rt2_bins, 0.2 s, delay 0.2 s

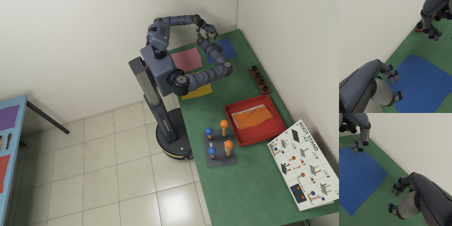R 499 93 148, 3 -1 -100, 99 -12 4, 24, tips 15 27 124, 23 67 125, 6 66 125, -10 40 66, -21 39 60. L 561 262 148, 4 -1 -100, -84 54 -4, 25, tips 15 -27 124, 24 -67 125, 6 -67 125, -10 -40 66, -22 -40 59. Base. Camera -149 -1064 1489, 6 54 -84, 88 -42 -21

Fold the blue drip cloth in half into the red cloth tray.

0 128 128 128 128 128 128 191 128 128 128 128 128 128 128 128 128 128 128 128 128 128 128 128 128 128 128 128 128 188 128 128 128 128 128 128 128 128 128 128 128 128 128 128 128 128 128 132
